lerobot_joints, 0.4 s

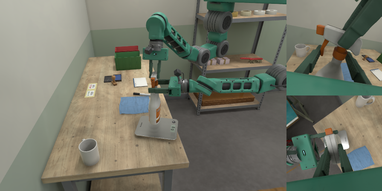R joints 15 -12 85 58 125 158 77, 493 -312 313, 28 15 -95, 46 -89 0, 23. L joints -41 -6 70 32 71 -28 123, 504 -323 275, 45 -89 -9, -89 -46 0, 70. Torso joints 413. Base. Camera 1141 167 712, -65 -55 -52, -63 77 -3
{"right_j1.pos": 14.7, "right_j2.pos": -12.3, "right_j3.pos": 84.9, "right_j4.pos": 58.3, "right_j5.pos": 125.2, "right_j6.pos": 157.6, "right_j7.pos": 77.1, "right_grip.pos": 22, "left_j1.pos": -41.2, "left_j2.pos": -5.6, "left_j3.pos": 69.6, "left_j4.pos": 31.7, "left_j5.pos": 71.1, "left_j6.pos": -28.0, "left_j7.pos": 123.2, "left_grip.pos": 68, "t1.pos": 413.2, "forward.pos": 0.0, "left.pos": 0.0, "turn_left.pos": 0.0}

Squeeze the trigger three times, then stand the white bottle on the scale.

{"right_j1.pos": 14.8, "right_j2.pos": -12.1, "right_j3.pos": 85.2, "right_j4.pos": 57.9, "right_j5.pos": 125.1, "right_j6.pos": 157.8, "right_j7.pos": 77.0, "right_grip.pos": 13, "left_j1.pos": -41.2, "left_j2.pos": -5.5, "left_j3.pos": 69.5, "left_j4.pos": 31.6, "left_j5.pos": 71.2, "left_j6.pos": -28.0, "left_j7.pos": 123.1, "left_grip.pos": 40, "t1.pos": 413.5, "forward.pos": 0.0, "left.pos": 0.0, "turn_left.pos": 0.0}
